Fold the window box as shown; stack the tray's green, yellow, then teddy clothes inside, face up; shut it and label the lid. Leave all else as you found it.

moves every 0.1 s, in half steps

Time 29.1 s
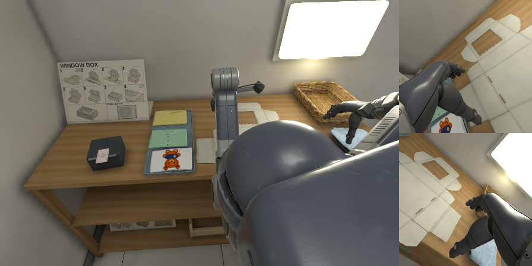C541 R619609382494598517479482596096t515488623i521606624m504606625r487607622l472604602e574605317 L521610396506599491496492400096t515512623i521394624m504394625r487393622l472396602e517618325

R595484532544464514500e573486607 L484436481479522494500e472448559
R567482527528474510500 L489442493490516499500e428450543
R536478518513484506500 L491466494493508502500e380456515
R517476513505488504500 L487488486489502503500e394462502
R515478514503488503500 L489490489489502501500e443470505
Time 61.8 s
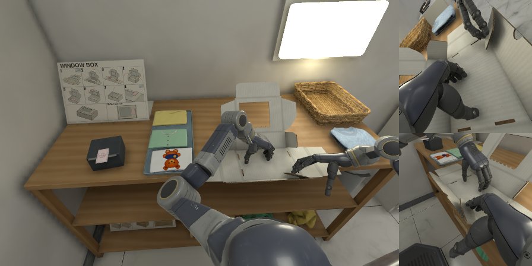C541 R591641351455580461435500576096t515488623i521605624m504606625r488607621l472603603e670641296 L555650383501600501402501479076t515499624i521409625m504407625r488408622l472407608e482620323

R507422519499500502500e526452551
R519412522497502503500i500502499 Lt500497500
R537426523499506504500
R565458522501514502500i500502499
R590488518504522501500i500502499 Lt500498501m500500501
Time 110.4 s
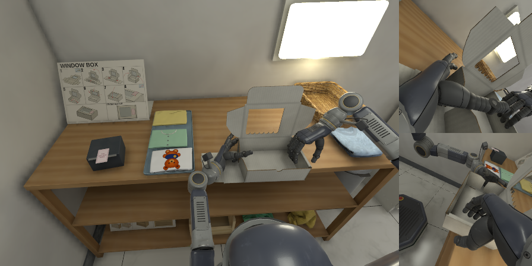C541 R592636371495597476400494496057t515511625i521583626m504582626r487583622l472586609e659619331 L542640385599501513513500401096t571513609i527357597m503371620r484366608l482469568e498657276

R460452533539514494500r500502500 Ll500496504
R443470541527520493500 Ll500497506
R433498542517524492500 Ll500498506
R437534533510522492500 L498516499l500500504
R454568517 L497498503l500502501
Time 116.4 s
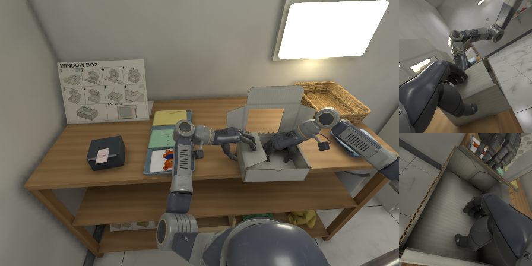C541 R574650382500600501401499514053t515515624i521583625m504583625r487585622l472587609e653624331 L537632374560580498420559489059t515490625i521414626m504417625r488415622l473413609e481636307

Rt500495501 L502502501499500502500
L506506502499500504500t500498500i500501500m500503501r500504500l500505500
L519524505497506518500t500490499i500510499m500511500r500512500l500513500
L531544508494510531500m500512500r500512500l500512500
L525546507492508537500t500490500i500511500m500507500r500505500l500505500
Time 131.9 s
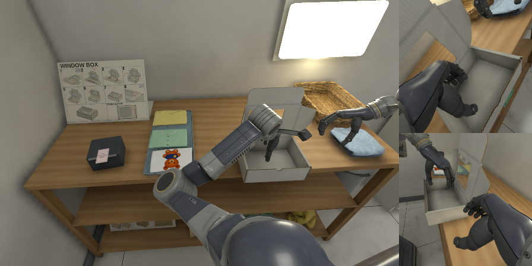C541 R619621384457584467422483560060t515509625i521584625m504584625r487585622l472587609e672620320 L562631375506600497452500412061t515491624i521416625m504415625r487415622l472413609e480615324

R536498566472526528500 L537560523503498511500
R508498585477524525500 L521570514502500507500e518522501
R489500586480520521500 L507574506e505528489
R476500572480518519500 L500570500
R449496528489512511500 L497560497
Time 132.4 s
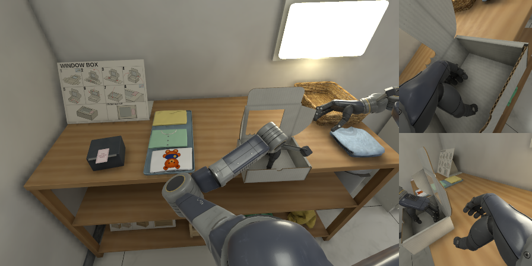C541 R619620403433563461439483578060t515509625i521584625m504584625r487585622l472587609e665615330 L567649378501600498452499412061t515491624i521416625m504415625r487415622l472413609e485620325

R429496481 L499546496
R447498450e506542469 L498532493
R480500445 L497534495t500499500
R498504448
R499506450
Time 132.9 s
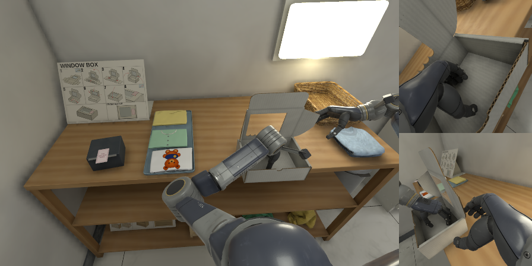C541 R610620390433564463440483578060t515509625i520585625m504584625r487585622l472587609e667625322 L567650378502600500452501412060t515492624i521416625m504417624r487415622l472413609e485622323

R493508450i501500500
R486510453 Lt500498501m500498502
R474504460i501498500
R462498471i501496500 Li501498501
R452490485e496504501
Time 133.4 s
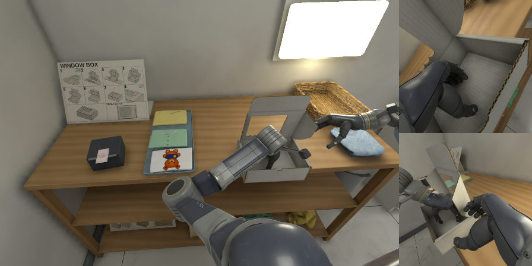C541 R604621380433564463440483578061t515509625i520585625m504584625r487585622l472587609e666633315 L567650379502600500452501412060t515492624i521417626m504417625r487415622l472413609e485622323

R449486498i501496500 Lt500497501m501497502
R448486509 Li501497500
R448492517i502499500
R450496524i502501501 Lm500497502
R454498525i501502501 Lm500496502
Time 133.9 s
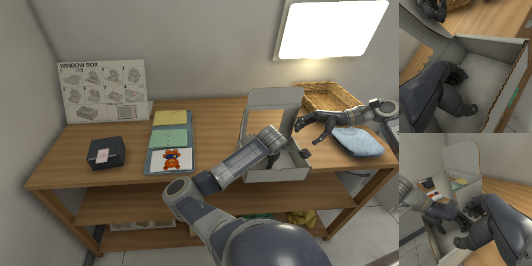C541 R592618384433564462440483578058t515509625i522582626m504581625r487585622l472587609e663631320 L567650379501600500453500412061t515492625i522415626m504417625r487415622l472413609e485622323

R469500516i499502500m500504501
R493500504 L498534493498500501500t500498500i499499500m500497501
R530502488m501504501 Lt500495500i499502500m500500501
R568504473501500498500m501504500e530508467 Lt501491500i499505500m500502500
R584498465505500489500e542500462 Lt501489500i499506500
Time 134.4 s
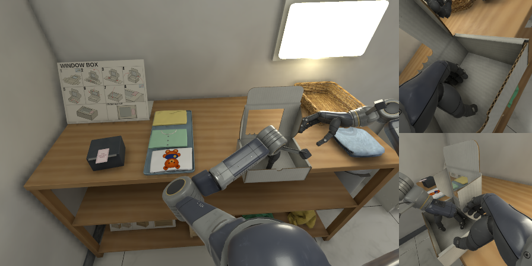C541 R599618381433565463440483578061t515509625i521584625m504586626r487585622l472587609e665631318 L567650378501600500453500412061t515492624i521414626m504417625r487415622l472413609e486622324

R585492461512502478500m500501499e544488466 Lt501490500
R583488460516502471500m500498500e546482469 Lt501491500i500505500
R583486462517502469500 Lt501492500m501501500
R581486462517502467500 Lt501493500i500504500
R581486462515504467500 Lt501494500
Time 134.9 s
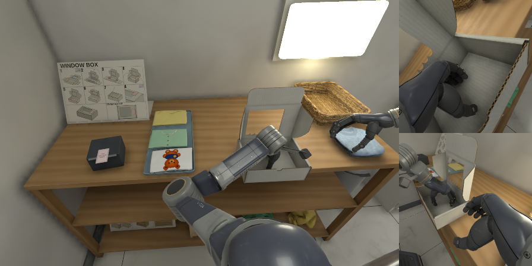C541 R622616371453585476438488578060t515509625i521584625m505584626r487585622l472587609e676627309 L567650378502600499453500412061t515492624i521415625m504417625r487415622l472413609e485622323

R579486461515504467500 Lm500500501
R574488464516502471500e535478462 Lt501495500i500503500
R546492477509500482500 Lt501496500
R514498494502500492500 Lt500497500i500502500
hold
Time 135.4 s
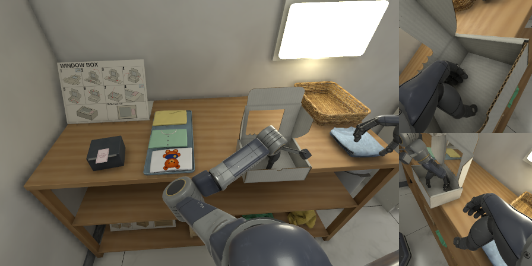C541 R636614365469594485438492578060t515509625i521584625m505584626r487585622l472587609e683623302 L567650378502600500453501412061t515492624i521415625m504417625r487415622l472413609e485622323

Lt501498501m500499501
hold
hold
Li500501500
R498498499
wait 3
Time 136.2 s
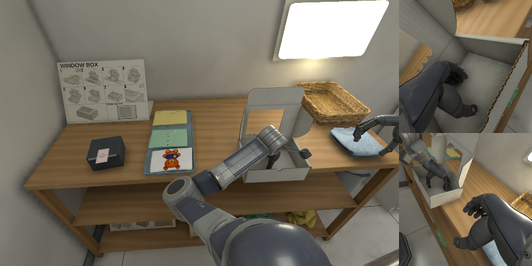C541 R636614365469594485438492578060t515509625i521584625m505584626r487585622l472587609e683623302 L567650378501600500453500412061t515492624i521415625m504417625r487415622l472413609e486622324

L497510497500496500500
L498492499502486501500t500499500m500498501r500499500l500499500
L503490511509466498500t501501500i500499500m500497501
L509494519516448496500m500497500r500498500l500499500e533504515
L513500520518440496500e546504521
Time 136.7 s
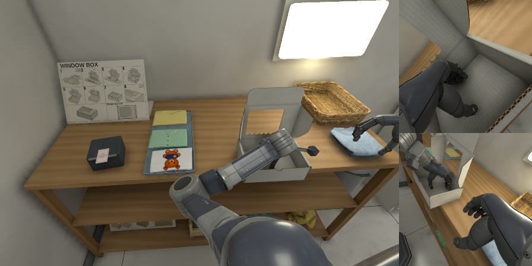C541 R636614365469594485438492578060t515509625i521584625m505584626r487585622l472587609e683623302 L568649382502600507480507402063t515492624i521414625m504414625r487414622l472412609e490623326

L513502522516442496500e554506521
R499500498 L508504515511462497500e538504512
hold
hold
L498508499500500500500t504498500
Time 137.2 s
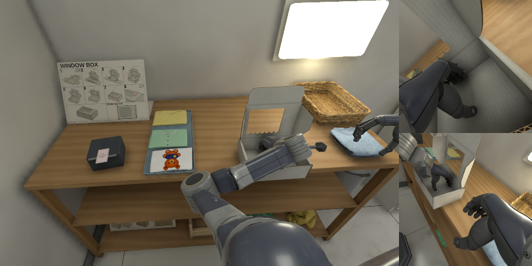C541 R636614365469594485438492578060t515509625i521584625m505584626r487585622l472587609e683623302 L570649385501599513502513401065t513494624i521414625m504414625r487413622l472411609e497623329

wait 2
Lt505497501
R499500498
Lt506497501
Lt506497501
Lt506496501m499499500
hold
Lt507496500
B501500500
Lt503497500i499502500m500501500 B503500500
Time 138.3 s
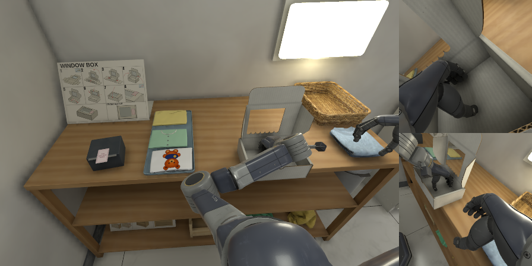C541 R636614365469594485438492578060t515509625i521584625m505584626r487585622l472587609e683623302 L570649385501599513502513401064t516493624i521414625m503413625r487413622l472411609e497623329

Lt501499500i499500500m501500500 B505500500
Lt499500500 B506500500
Li500499500 B507500500
B508500500
Lt499499500 B509500500
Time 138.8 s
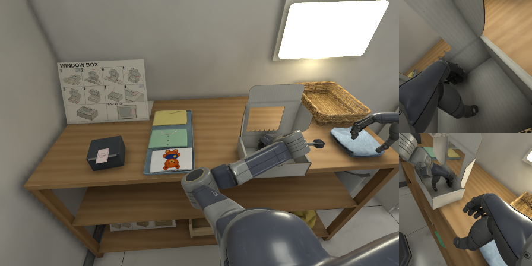C541 R635614369469594485438492578060t515509625i521584625m505584626r487585622l472587609e683623305 L570649389501599513503513401064t515493624i521414625m504414625r487413622l472411609e497623332

B510500500
B510500500
B510500500
B510500500
Lm499498500 B510500500
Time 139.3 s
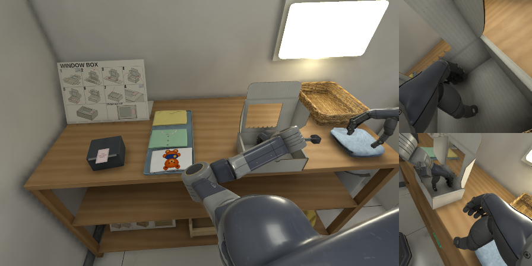C541 R635614374469594485438492578060t515509625i521584625m505584626r487585622l472587609e683623310 L570649394501599513503513401064t515493624i521414625m504414625r487413622l472411609e497623338

Lt500498501 B510500500
B509500500
B507500500
B506500500
B505500500
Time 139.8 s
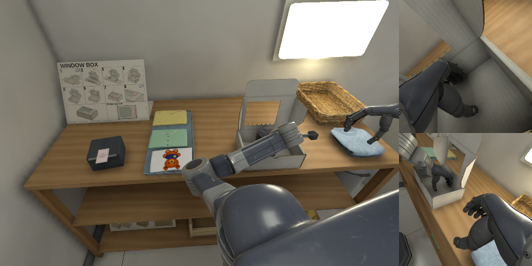C541 R635614378469594485438492578060t515509625i521584625m505584626r487585622l472587609e683623315 L569649398501599513503513401065t515494625i521414625m504414625r487413622l472411609e497623342

L496508501 B504500500
Lt501497500
hold
B501500500
Lm500498499 B503500500
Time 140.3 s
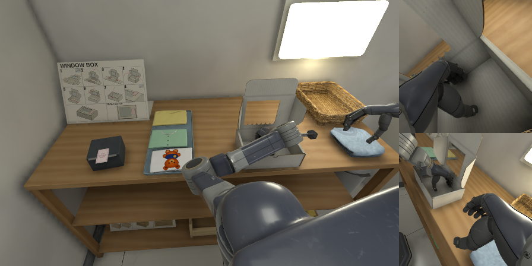C541 R635614379469594485438492578060t515509625i521584625m505584626r487585622l472587609e683623316 L569649399501599513502513401065t515493625i521414625m504414625r487413622l472411609e497623343

B505500500
Lt501497500 B506500500
B507500500
B508500500
Lm501498500 B509500500
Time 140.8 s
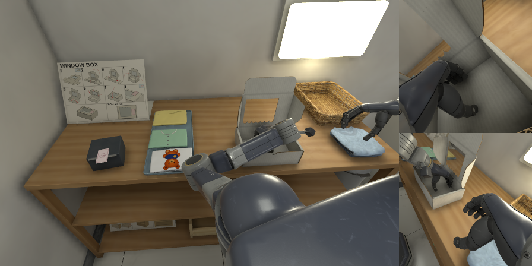C541 R635614383469594485438492578060t515509625i521584625m505584626r487585622l472587609e682623320 L569649403501599513502513401064t515493624i521414625m504414625r487413622l472411609e496623347

B510500500
Lm500498501 B510500500
B510500500
B510500500
B510500500
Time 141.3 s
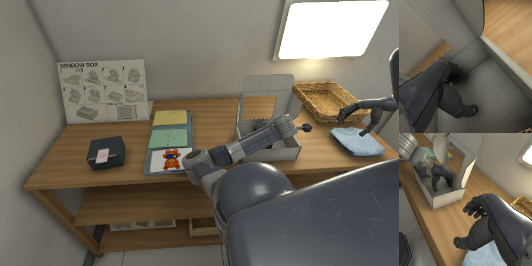C541 R634614388469594485438492578060t515509625i521584625m505584626r487585622l472587609e682623325 L569649408501599513503513401065t516493624i521414625m504412626r487413622l472411609e496623352

Lt500497500 B509500500
Lm500500499 B508500500
B507500500
B505500500
Lm500500501 B504500500
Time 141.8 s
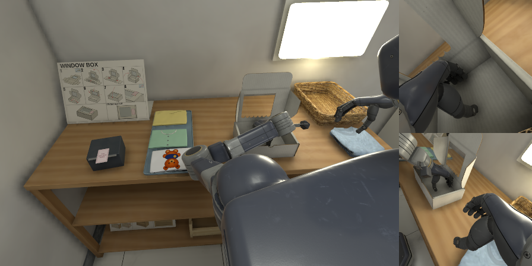C541 R634614392469594485438492578060t515509625i521584625m505584626r487585622l472587609e682623329 L569649412501599513503513401064t515493624i521414625m504413625r487413622l472411609e496623356

hold
Lt499498500 B501500500
Lm500500499 B501500500
Lt499497501 B503500500
B505500500
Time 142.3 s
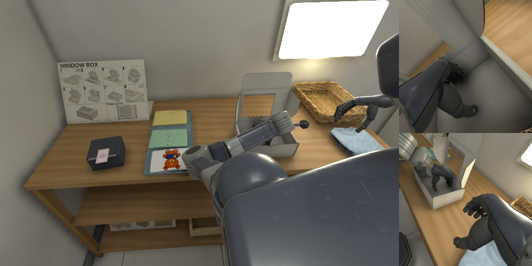C541 R634614393469594485438492578060t515509625i521584625m505584626r487585622l472587609e682623330 L568649413501599513503513401064t515493624i521414625m504415625r487413622l472411609e496623357

B507500500
B509500500
B510500500
Lm499498500 B510500500
Lm499497500 B509500500
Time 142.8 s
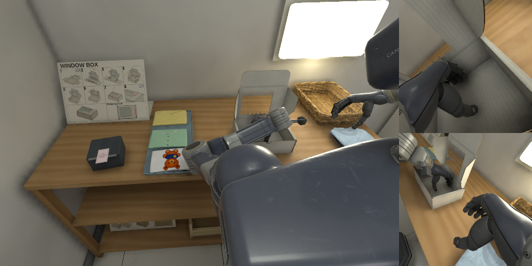C541 R634614398469594485438492578060t515509625i521584625m505584626r487585622l472587609e681623335 L568649418501599513503513401064t514493625i521414625m504415625r487413622l472411609e495623362

B509500500
B508500500
B506500500
Lm500497500 B504500500
Lt501497499
